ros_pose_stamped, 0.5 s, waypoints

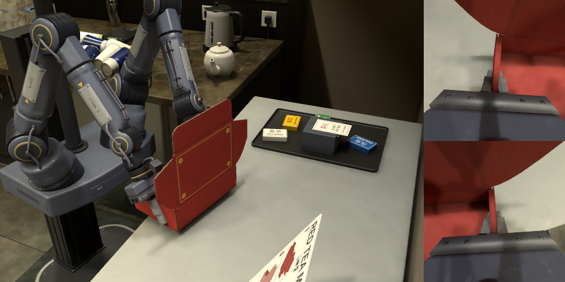R 496 -125 44, 51 -3 -86, -7 -100 -1, 9. L 497 116 44, 49 -3 -87, -7 -100 -1, 9. Base. Camera 1130 -748 796, -52 68 -51, 81 59 -3
right_pose: {position: {x: 0.4964, y: -0.1250, z: 0.0436}, orientation: {x: 0.964, y: -0.034, z: 0.265, w: 0.006}}
right_gripper: {position: 0.0091}
left_pose: {position: {x: 0.4968, y: 0.1160, z: 0.0436}, orientation: {x: 0.967, y: -0.037, z: 0.252, w: 0.006}}
left_gripper: {position: 0.0090}
base: {forward: 0.0000, left: 0.0000, turn_left: 0.000}

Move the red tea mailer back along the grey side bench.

right_pose: {position: {x: 0.4959, y: -0.1244, z: 0.0429}, orientation: {x: 0.966, y: -0.030, z: 0.258, w: 0.007}}
right_gripper: {position: 0.0061}
left_pose: {position: {x: 0.4985, y: 0.1171, z: 0.0450}, orientation: {x: 0.965, y: -0.032, z: 0.259, w: 0.008}}
left_gripper: {position: 0.0063}
base: {forward: 0.0487, left: 0.0908, turn_left: -0.259}
